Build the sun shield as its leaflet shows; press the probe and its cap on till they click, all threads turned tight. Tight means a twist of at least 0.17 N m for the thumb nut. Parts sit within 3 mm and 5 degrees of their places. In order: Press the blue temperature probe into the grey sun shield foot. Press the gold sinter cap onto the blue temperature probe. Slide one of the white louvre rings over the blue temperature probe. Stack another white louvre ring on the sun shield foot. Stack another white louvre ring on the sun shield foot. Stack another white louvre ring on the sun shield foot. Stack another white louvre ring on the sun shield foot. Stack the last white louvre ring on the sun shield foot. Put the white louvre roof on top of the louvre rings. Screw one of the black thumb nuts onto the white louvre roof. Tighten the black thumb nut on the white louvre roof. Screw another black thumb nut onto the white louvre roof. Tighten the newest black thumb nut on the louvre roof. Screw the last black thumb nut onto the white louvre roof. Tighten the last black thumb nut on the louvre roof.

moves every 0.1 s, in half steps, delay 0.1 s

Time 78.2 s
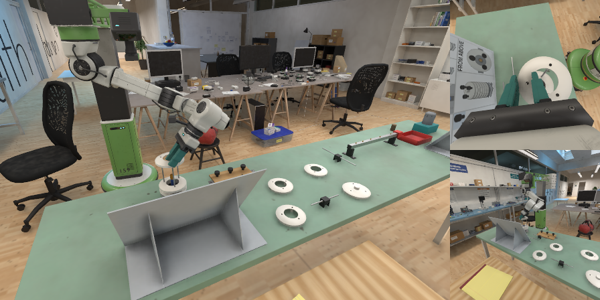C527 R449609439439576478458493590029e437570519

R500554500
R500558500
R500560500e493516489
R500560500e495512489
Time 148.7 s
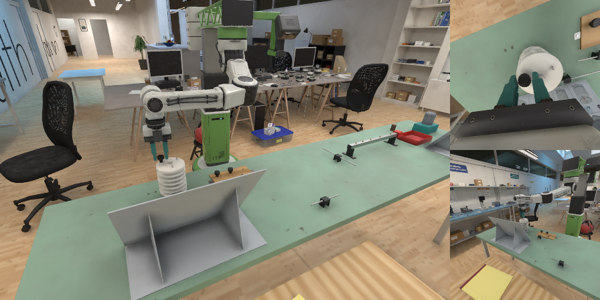C527 R439608449501600499587500549031e518550472

R500498500500388502500
R500498500500388500500e498510502
R500500500500388500500
R500500500500396500469
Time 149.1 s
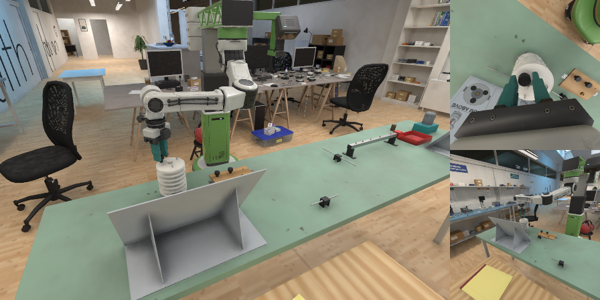C527 R439608449501600500522500598031e517553473

R502500500500436500500e500508502
R500500500500478500500
hold
R500500500
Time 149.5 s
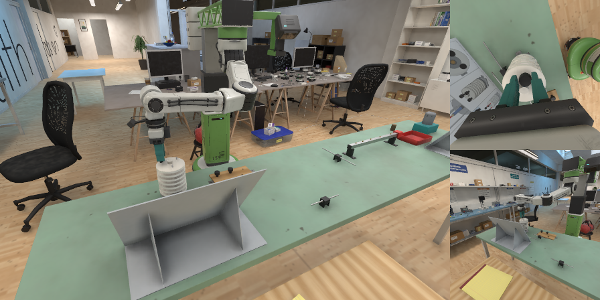C527 R439608449501600500483500599024e517554473

hold
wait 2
R500500500500546500500
R500500500500592500500e500486496
R500500500500610500500
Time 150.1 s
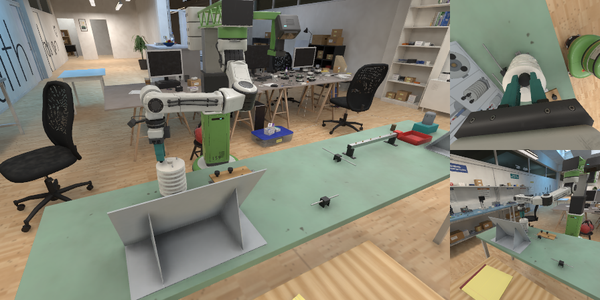C527 R439608449501600500506500600023e517553473

R500500500500612500500e504486498
R500500502500612500500
R500500502500612500500e504484498
R500500502500612502500
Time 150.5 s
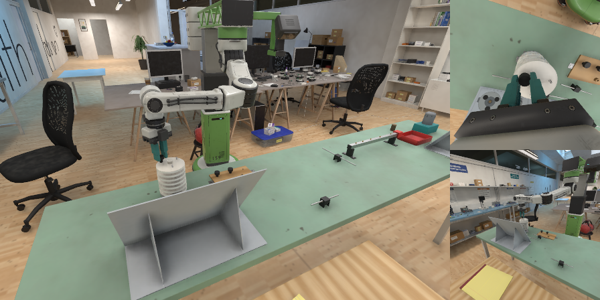C527 R439608449501600500578500562023e517549472

R500500502500612502500
R500500504500610500500e502488498
R502500504500610500500
R502500504500612500500e508488499
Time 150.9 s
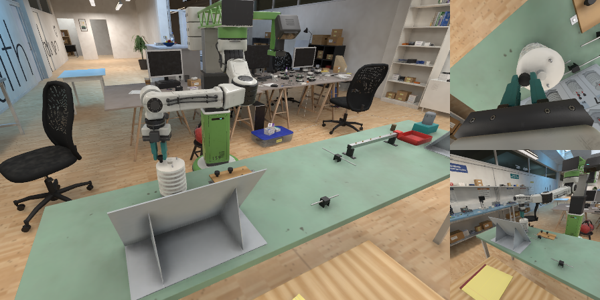C527 R438608449500600499599500484023e518547472

R502500504500612500500
R504500504500612500500
R504500504500612500500e502488498
R504500504500612498500
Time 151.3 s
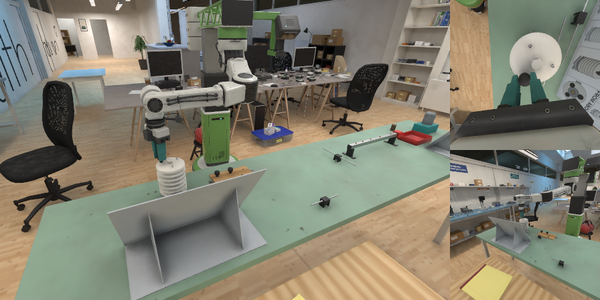C527 R438608449498600499554500416023e518545471

R504500502500612498500
R506500501500612498500e502494500
R506500501500610498500
R506500499498610498500e498492498
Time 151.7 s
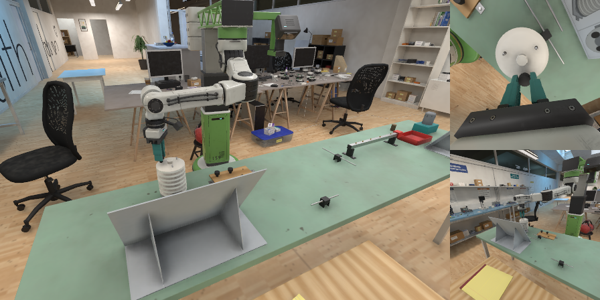C527 R438608449498600501473500404023e518544471

R506500499498612498500
R506500499498612498500e498490498
R506500497498610500500
R506500497498610500500e504490500
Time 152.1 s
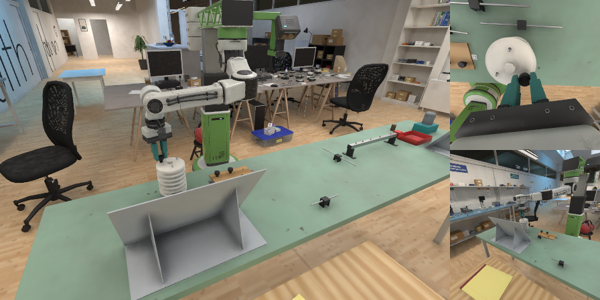C527 R438608450499600501410500456023e518543471

R504498498498612500500
R504498498498612500500
R504498498498610500500e504490500
R504498498498610500500
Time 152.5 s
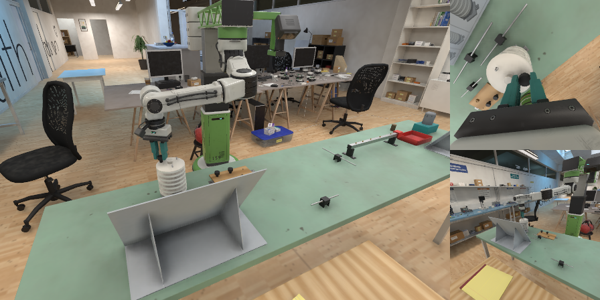C527 R438608450500600501407500537023e517541471

R502498498498604500510
R502498498500566500508
hold
hold
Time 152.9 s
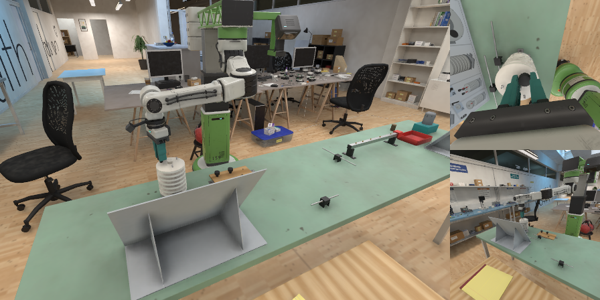C527 R439608450501600501444500583023e517541471

hold
hold
R500500500500492500500e502492500
R500500500500454500500e500498500
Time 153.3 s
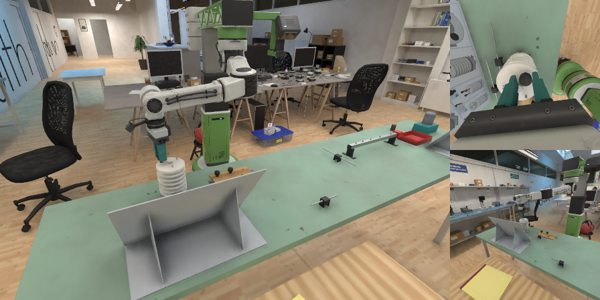C527 R439608449501600501443500582031e517541471

R498500500498412500500
R498500500498392500500e500502500
R500500502500390500500
R500498502500390500500
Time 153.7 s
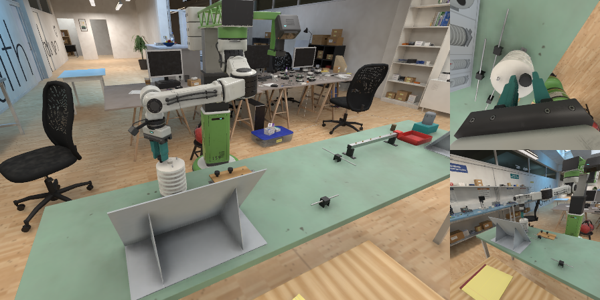C527 R439608449500600500405500532031e518541471

R500498500500388500500e504506502
R500498500500388500500
R500500500500388500500e500502500
R500500500500388500500
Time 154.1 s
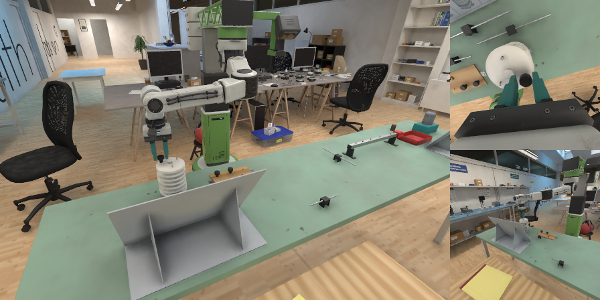C527 R439608449500600501413500451031e518543471

R500498500500390500500
R500500500500390500500e500502500
R500500500500388500500
R500498500500388500500
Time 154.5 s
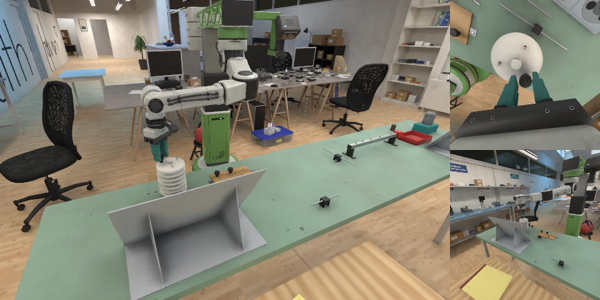C527 R439608449499600500478500402031e519544471

R500500502500388500500e502508502
R498500502500390500500
R500500500500390500500e498504500
R500500500500388500500
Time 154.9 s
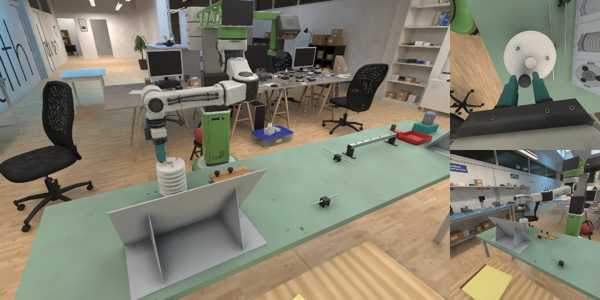C527 R439608449499600499557500418031e519546472

R500498500500388500500
R500498502502388500500e496506500
R500500500502388500500
R500500500500390500500
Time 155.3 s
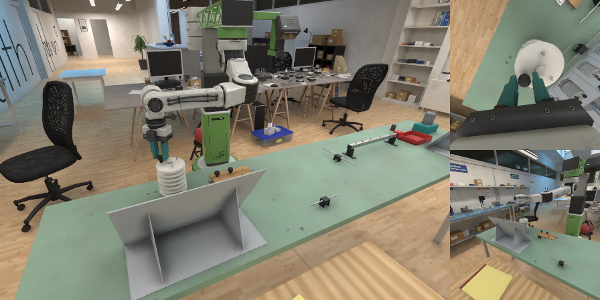C527 R439608449500600500599500489031e518547472

R500500500500390500500e500510502
R500498500500388500500
R500500502500388500500
R500500502500388500500e498512502
